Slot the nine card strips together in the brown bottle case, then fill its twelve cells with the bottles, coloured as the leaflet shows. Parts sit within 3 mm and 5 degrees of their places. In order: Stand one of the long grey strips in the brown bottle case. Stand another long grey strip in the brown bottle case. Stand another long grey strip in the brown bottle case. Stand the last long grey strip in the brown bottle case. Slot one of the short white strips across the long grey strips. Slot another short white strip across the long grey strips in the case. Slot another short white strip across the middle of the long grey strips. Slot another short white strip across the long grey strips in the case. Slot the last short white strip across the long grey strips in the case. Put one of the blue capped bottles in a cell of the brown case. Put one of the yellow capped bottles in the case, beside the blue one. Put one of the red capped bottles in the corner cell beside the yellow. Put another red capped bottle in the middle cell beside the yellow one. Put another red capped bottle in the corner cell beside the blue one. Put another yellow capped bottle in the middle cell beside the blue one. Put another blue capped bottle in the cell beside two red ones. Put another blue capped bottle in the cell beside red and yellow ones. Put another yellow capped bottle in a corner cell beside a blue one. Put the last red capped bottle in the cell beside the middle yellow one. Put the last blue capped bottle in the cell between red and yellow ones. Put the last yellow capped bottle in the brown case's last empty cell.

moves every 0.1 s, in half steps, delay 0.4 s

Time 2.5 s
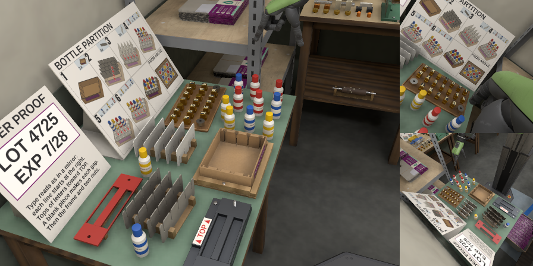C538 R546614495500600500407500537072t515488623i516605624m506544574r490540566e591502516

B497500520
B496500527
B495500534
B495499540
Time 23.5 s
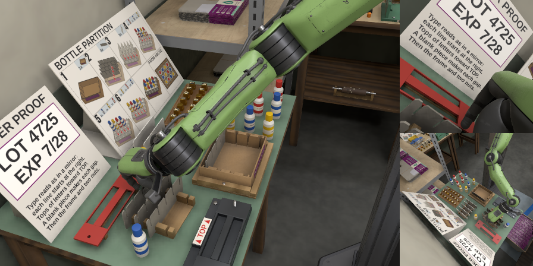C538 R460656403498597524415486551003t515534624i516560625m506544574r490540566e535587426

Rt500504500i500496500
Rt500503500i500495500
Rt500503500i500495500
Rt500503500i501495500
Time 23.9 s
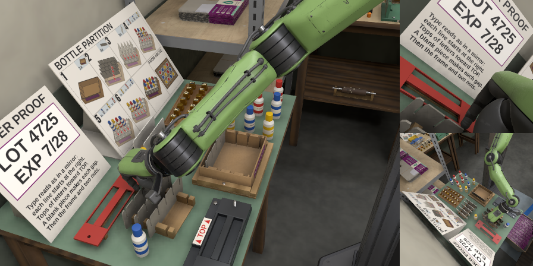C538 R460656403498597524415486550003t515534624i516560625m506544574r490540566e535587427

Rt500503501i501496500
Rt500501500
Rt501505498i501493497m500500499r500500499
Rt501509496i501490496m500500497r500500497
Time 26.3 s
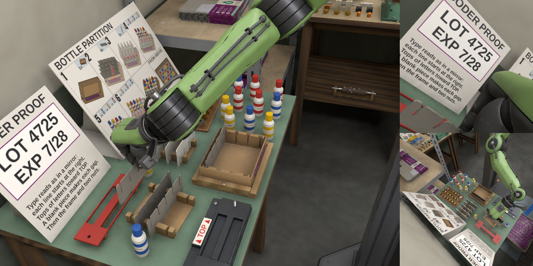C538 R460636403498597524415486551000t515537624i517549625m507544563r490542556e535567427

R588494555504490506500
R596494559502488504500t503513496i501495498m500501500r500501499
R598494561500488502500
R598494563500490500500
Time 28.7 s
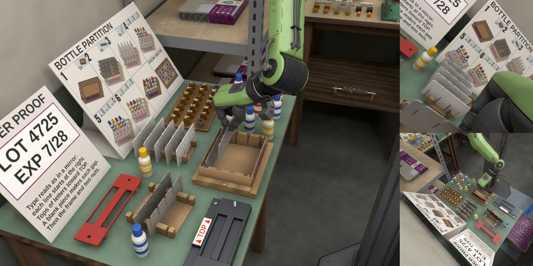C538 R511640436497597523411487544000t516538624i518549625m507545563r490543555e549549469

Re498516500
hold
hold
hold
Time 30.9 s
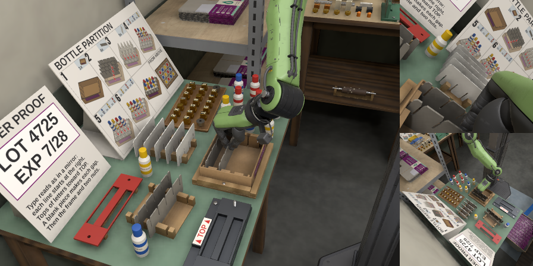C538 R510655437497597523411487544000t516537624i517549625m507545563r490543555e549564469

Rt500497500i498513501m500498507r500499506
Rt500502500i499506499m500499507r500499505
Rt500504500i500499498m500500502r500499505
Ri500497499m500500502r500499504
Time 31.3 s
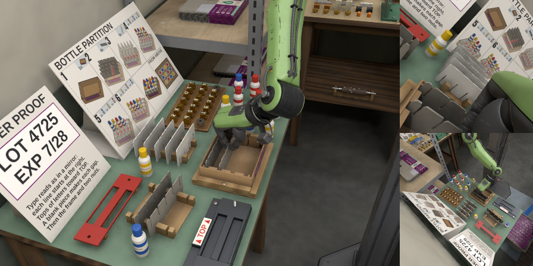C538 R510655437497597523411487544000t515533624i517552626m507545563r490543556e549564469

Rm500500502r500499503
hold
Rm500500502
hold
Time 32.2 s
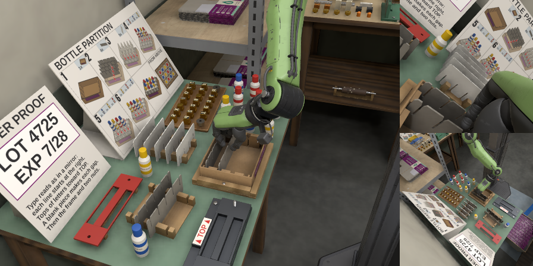C538 R510655437497597523411487544004t515533624i516560626m507543574r490540566e549564469

R434468439509500511500
R423478432507506511500
R417482432505512508500
R417484432504514504500
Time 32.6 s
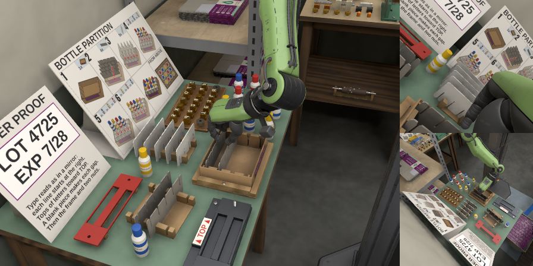C538 R506646433491596526408482535004t515533624i516560626m507543574r490540566e543558469

R417484430502514500500
R419484432500514498500
R420484436498514496500
R428486445496510494500
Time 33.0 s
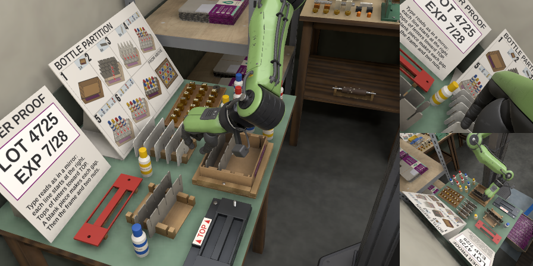C538 R490642419487594531411475539004t515533624i516560626m507543574r490540566e541567459

R441488454494506496500
R462492469494502498500
R483496487
R496498498500500500500
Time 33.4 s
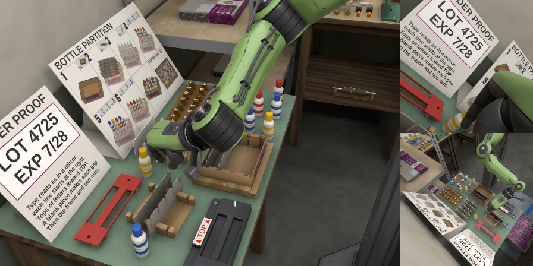C538 R474639405493595532415478548004t515533624i516560626m507543574r490540566e537578441

hold
hold
R502504500e500506504
R500518500e500518504
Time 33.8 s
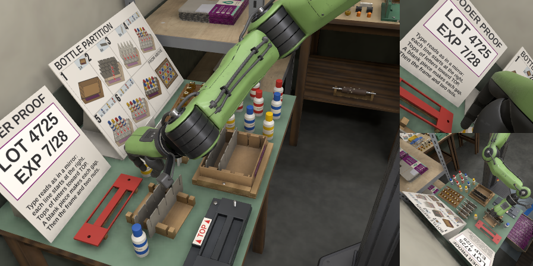C538 R467638399496595529415481550004t515533624i516560626m507543574r490540566e534579431

R500534500e500534502
R500542500e500542500
R500538498e500538500
R500522498e500522500
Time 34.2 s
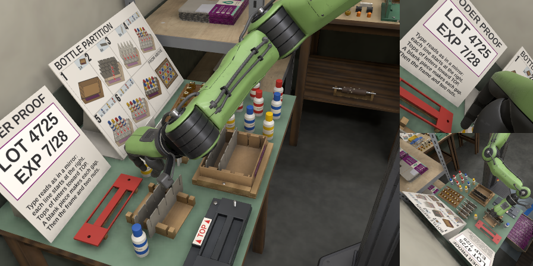C538 R467639399496595530416481550004t515533624i516560626m507543574r490540566e534580431

hold
hold
hold
hold
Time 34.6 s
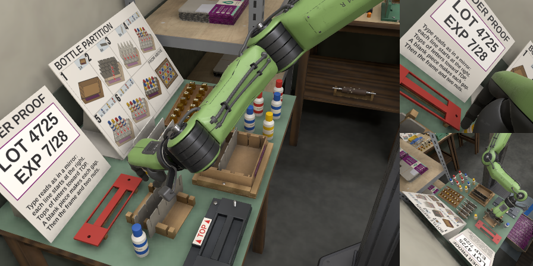C538 R467647400496595530416481550004t515533624i516560626m507543574r490540566e534587431

R500504500
R500516500498500498500
R500530500496498498500
R500536500494498496500
R500536502
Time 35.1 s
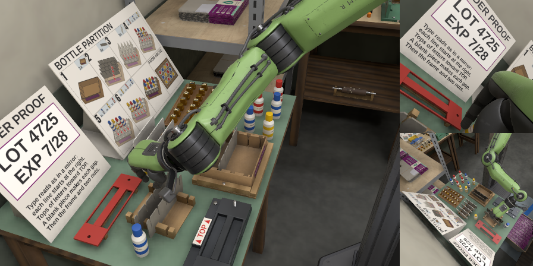C538 R467647399496595530416481550004t515533624i516560626m507543574r490540566e534588431

R500528500496500498500
R502520500496500500500
R502510500
hold
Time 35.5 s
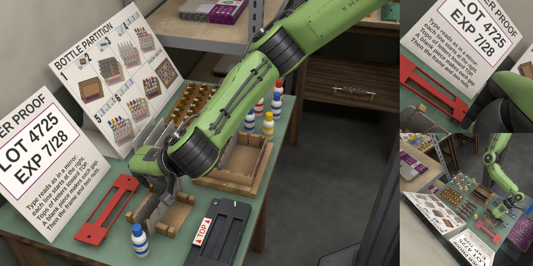C538 R467652400498596528415484550004t515533624i516560626m507543574r490540566e535590430

R500500500
Rt500504500i501495500
hold
Rt500505500i501494500
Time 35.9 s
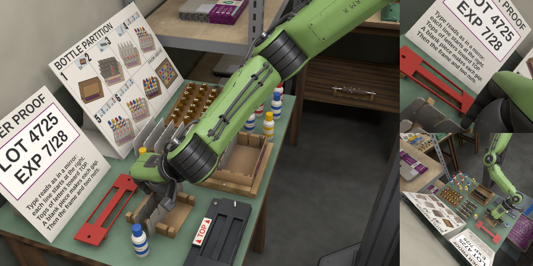C538 R467656400499597525415486550004t515533624i516560626m507543574r490540566e536591429

Rt499504500i500494500
Rt499504500i500495500
Rt499504500
Rt500501499i500497499
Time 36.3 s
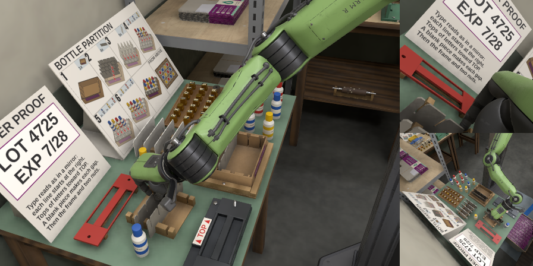C538 R467656400499597525415486550000t515536624i516556626m507543574r490540566e536591429

Rt501506498i501493498m500501499r500500499
Rt502510496i502490496m500500497r500500497
Rt502513495i502490496
Rt502514495i502489496m500500497r500500497
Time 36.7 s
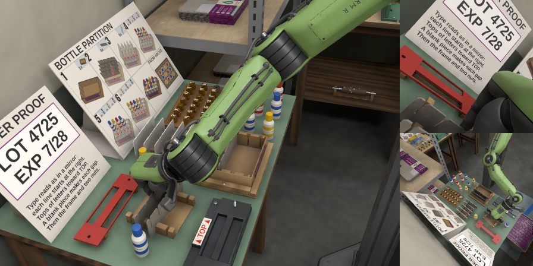C538 R467656400499597525415486550000t515539625i516552626m507543574r490540566e536591429

Rt501512496m500500497r500500497
Rm500500497
Rm500500497r500500497
hold
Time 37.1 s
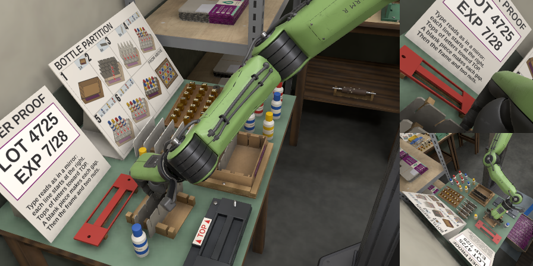C538 R467656400499597525415486550000t515540624i517551625m507543571r490540563e536591429

Rt502512496m500500497r500501497
R500490500e500490500
R500474500m500500497r500501498e500474500
R500456500e500460502
R502444500m500501498r500501499e498452502
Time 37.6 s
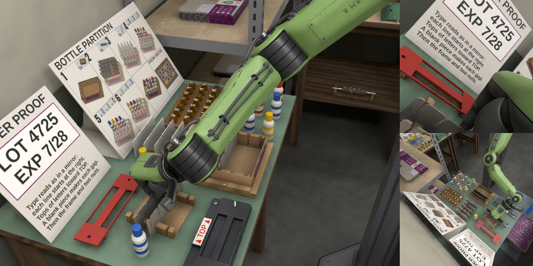C538 R467656400499597525415486550000t515539624i517551626m507543567r490540559e536591429

R502444500e498450502
R500448500e500452500
R500456502e500454498
R500470502e502460498
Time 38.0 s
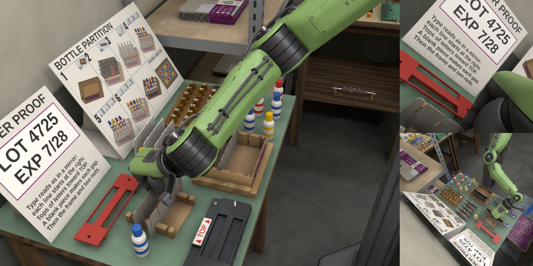C538 R467651399499597525415486550000t515539624i517551626m507543564r490542557e536587429

R502486500
hold
R500500498
hold
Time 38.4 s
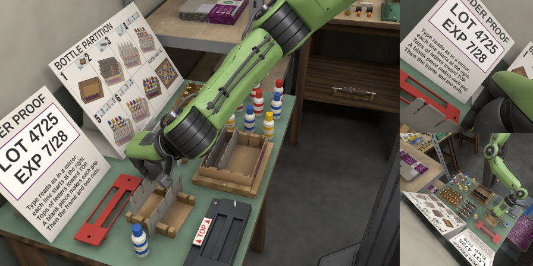C538 R467641399498597525415485550000t515539624i517551626m507544563r490542556e536576429

hold
R510480503502500504500
R523464510503498508500
R544466523507496509500
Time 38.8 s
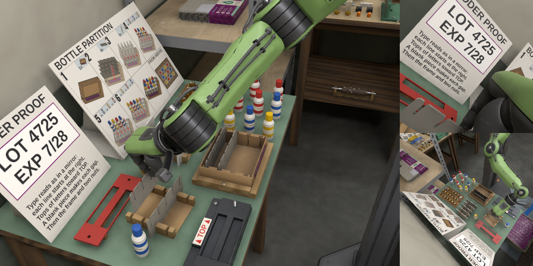C538 R467639400499597525415486550000t515539624i517551626m507544563r490542556e536574429

R565480539507494509500
R583498550506492506500
R592508559502490504500
R596514561500490500500
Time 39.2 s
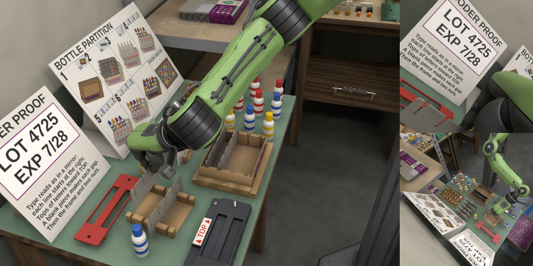C538 R469636400496596526415483550000t515539624i517551626m507544563r490542556e536573433

R596514563498492498500
R596516563498496494500
R594516563499500492500
R588516561497504492500
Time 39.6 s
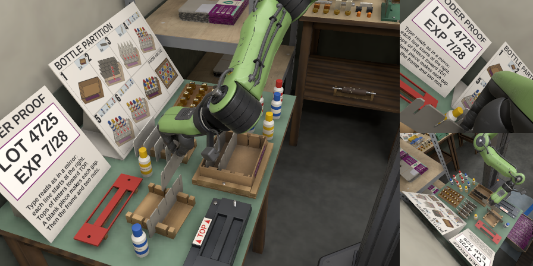C538 R484634410489595529413477544000t515539624i517551625m507544563r490542556e540567449

R578514554497506492500
R563512543497506492500
R548508532
R527506518498502496500
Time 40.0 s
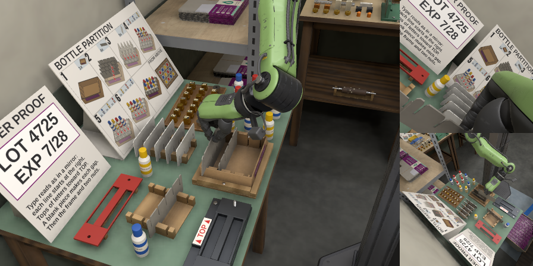C538 R503636423490596527411480541000t515539624i517551625m507544563r490542556e544558463

hold
Rt503512496i501490496m500501499r500501499
hold
hold
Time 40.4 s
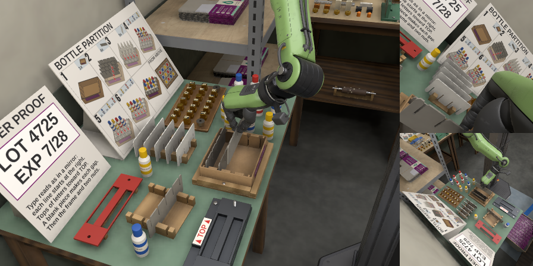C538 R517638433496597525411485544000t515539624i517551625m507544563r490542556e548553470

R500510500e502512500
R500526500e502528500
R502540498e500540500
R502540498e500542500
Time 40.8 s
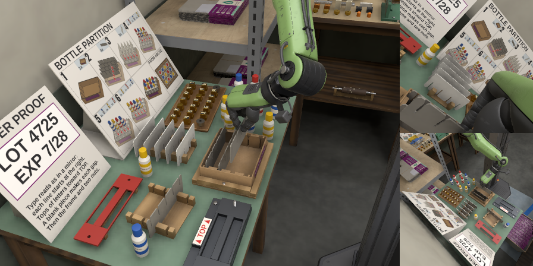C538 R518639434497597525411486544000t515539624i517551626m507545563r490543556e549553471

R500530500e500532500
hold
hold
hold
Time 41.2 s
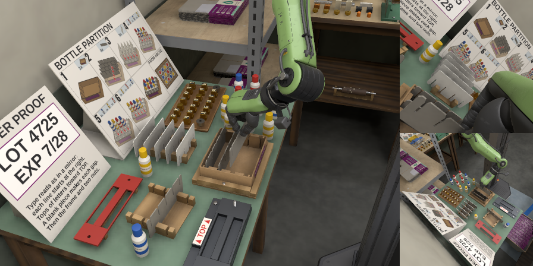C538 R518643434497597525412486544000t515540624i517551626m507545562r490543555e549558471

hold
hold
R500508500e500508500
R502520500e500522500
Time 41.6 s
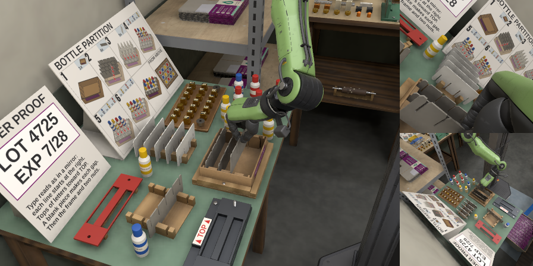C538 R518647434497597525412486544000t515540624i517551626m507545562r490543555e549561471

R502534498e500536500
R500538498e500540500
R498532498e500534500
hold
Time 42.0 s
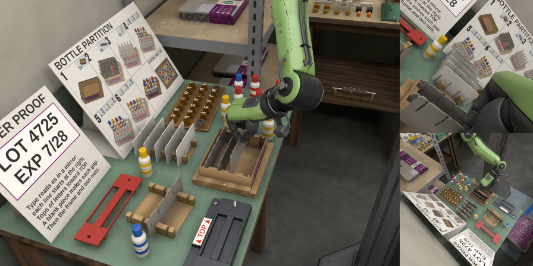C538 R518648434497597525411486544000t515540624i517551626m507545562r490543555e549562471

hold
hold
hold
Ri502489496
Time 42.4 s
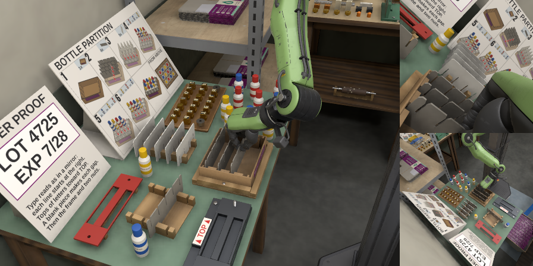C538 R518655434497597525412486544000t515540624i517552626m507545562r490543555e549569471

Rt502505498i501495498
Rt500499500i500501500
Rt500498500i500502500
Rt500497500i499503500
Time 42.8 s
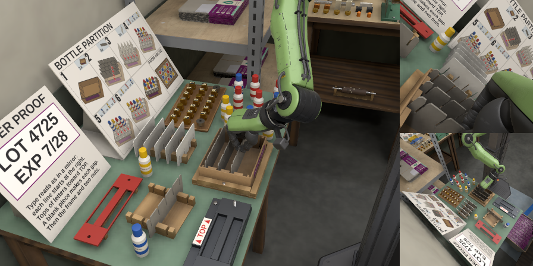C538 R518655434497597525411485544000t515540624i517552626m507545562r490543555e549569471

Rt500496500i499503500
Rt500494500i499507500m500499503r500499503
Rt500497500m500500504r500497506
Rm500499508r500498507
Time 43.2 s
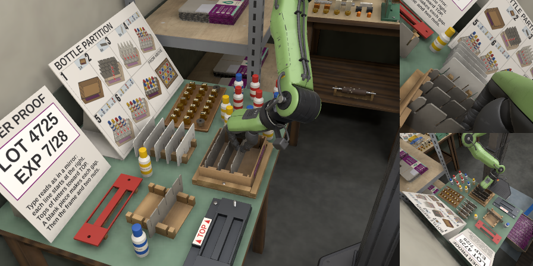C538 R518655434497597525411486544000t515539624i516553626m507545562r490543555e549569471

Rm500500505r500498506
Rr500499505
Rm499500502
Rr500500502
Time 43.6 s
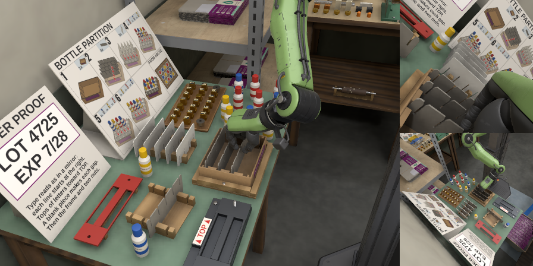C538 R518655434497597525412486544003t515533624i516559626m507545565r490542558e549569471

Rm500500502
Rm500500502
Rm500500502
R500488498502494500500
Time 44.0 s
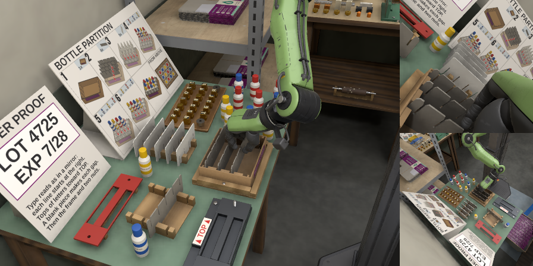C538 R518655434497597525412486544004t515534624i515561626m506544570r490540565e549569471

R498470496502486502500m500500501
R487454487506484504500m500499501
R474446474509486509500
R455450457511492513500
R436460441511498513500
R423476432507506511500
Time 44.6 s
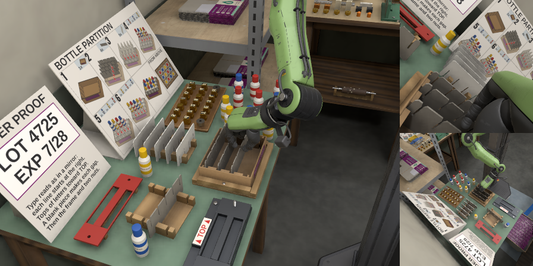C538 R518652433495597525410485540004t515534624i516561626m506544573r490540566e546566471

R415488430506512506500
R411494429502514502500
R411496427500514498500
R413496429498514496500
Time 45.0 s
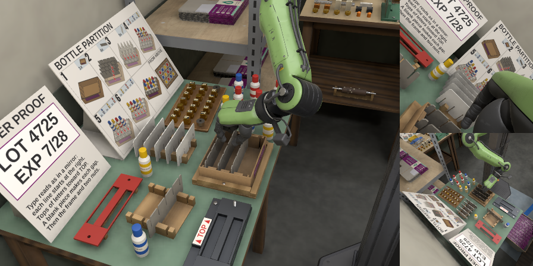C538 R509642425486594531409475533003t515534624i516561626m506543574r490540566e540565466

R415496432497514492500
R424498442495512492500
R437498453492508493500
R460498471
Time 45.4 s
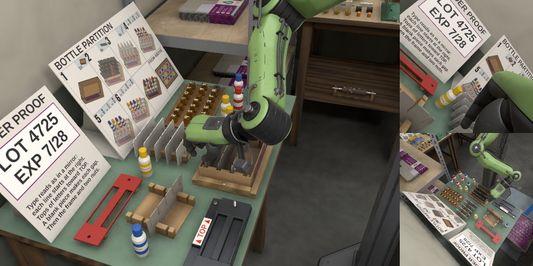C538 R491641411488593535413473541003t515534624i516561626m506543574r490540566e539580452

R483498489496500500500
hold
hold
R500500500
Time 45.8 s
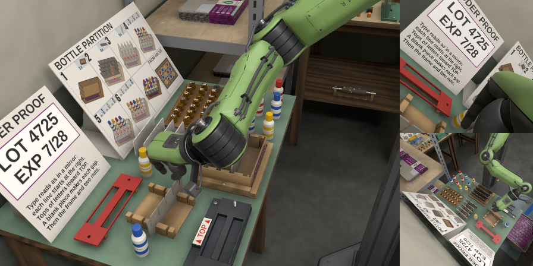C538 R476641398497594533415480549003t515534624i516561626m506543574r490540566e536587434

hold
R500504500
R500516500e500518500
R502530500e500532500
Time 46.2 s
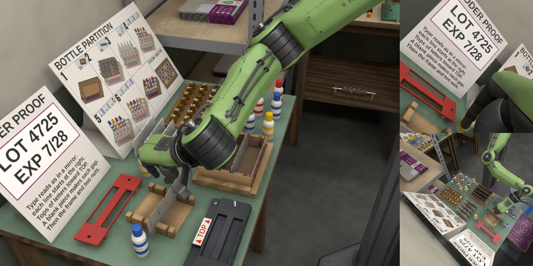C538 R474641396497595531415481550003t515534624i516561626m506543574r490540566e535588432

R500534500e498538500
R500522498e498524500
hold
hold
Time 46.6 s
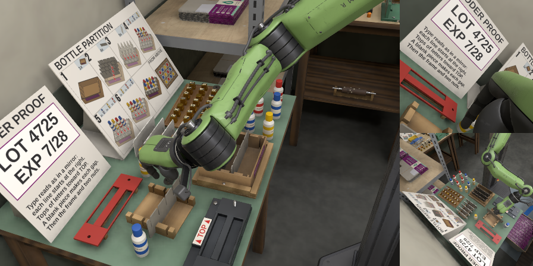C538 R474642396497595531415481550003t515534624i516561626m506543574r490540566e535588432

hold
hold
hold
R500516502498500498500
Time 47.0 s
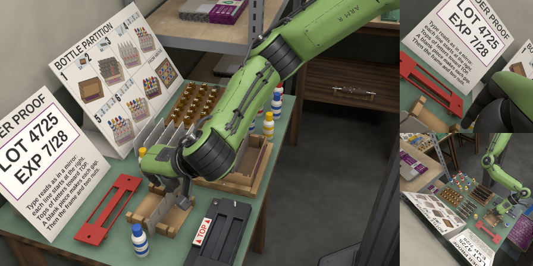C538 R474647396497595531415481550003t515534624i516561626m506543574r490540566e535594432

R500532502498500496500
R500538500496500496500
R500534500494498498500
R500528500
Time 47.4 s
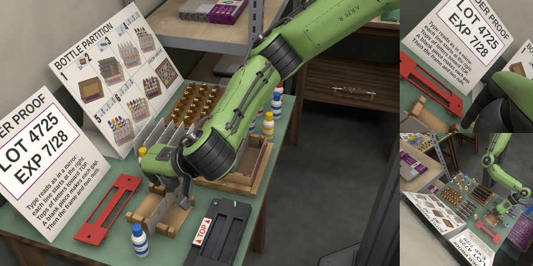C538 R474647396497595531415481550003t515534624i516561626m506543574r490540566e535594432

R500520500496500500500
R500510500
R500504500500500500500
hold
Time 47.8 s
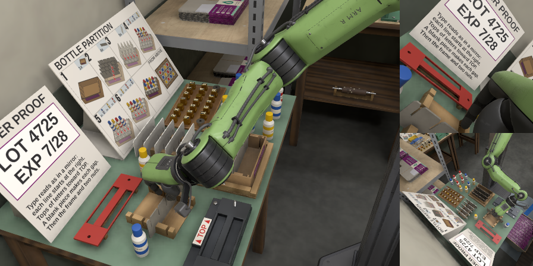C538 R474654396499596528414485549003t515534624i516561626m506543574r490540566e537596431

Rt500503501i500495500
Ri501494500
Rt500504500i501494500
Rt500506500i501494500
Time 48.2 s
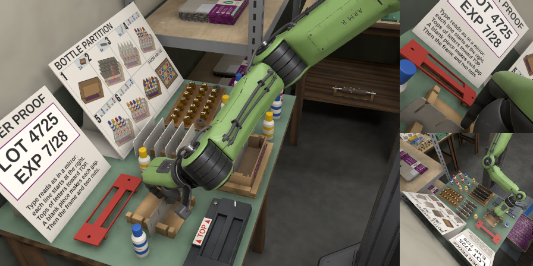C538 R474656396500596527415486550003t515534624i516561626m506543574r490540566e537596431

Rt500506500i500495500
Rt500505500
Rt501503498i501495498
Rt501507497i501492497m500500498r500500499
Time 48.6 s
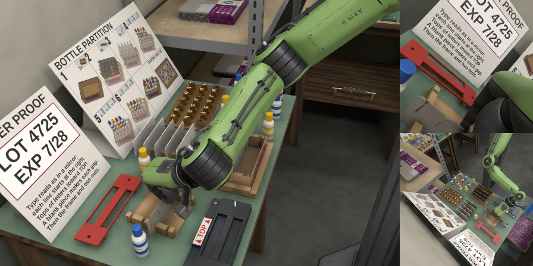C538 R474656396500596527414486550000t515537625i516555626m506543574r490540566e537596431

Rt501512495i502489496m500500497r500500497
Rt501515495m500500497
R500490498i501493497m500500497r500500497e500492500
R500474498t501513495m500500497r500500497e500476500
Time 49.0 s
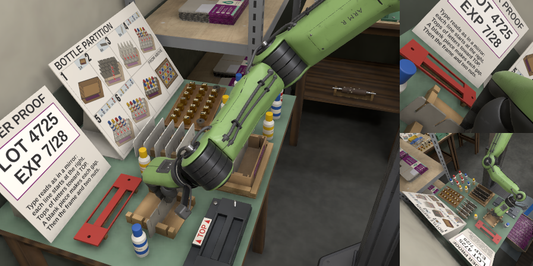C538 R474656396500596527414486550000t515538625i517551626m506543574r490540566e537596431

R500456500m500500497e498460500
R502446502m500500497r500500497e498452502
R502444502e498450502
R500448500m500500497r500501497e498452500
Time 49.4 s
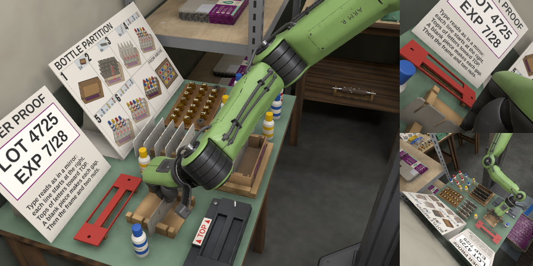C538 R474655396500596527415486550000t515538625i517549625m506543570r490540562e537596431

R500456500e500454498
R500470500e502462498
Rt502514496m500501498r500501498e502480498
hold
